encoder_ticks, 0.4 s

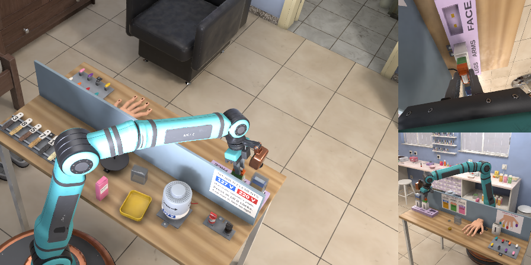R joints 35 9 91 -15 71 59, 625 -455 142, 1 -30 -95, 100 0 1, 21. Base. Camera -483 -758 1583, 61 27 -75, 53 -84 13
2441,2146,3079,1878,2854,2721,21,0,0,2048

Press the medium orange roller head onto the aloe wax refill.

2441,2146,3074,1881,2863,2718,12,0,0,2048
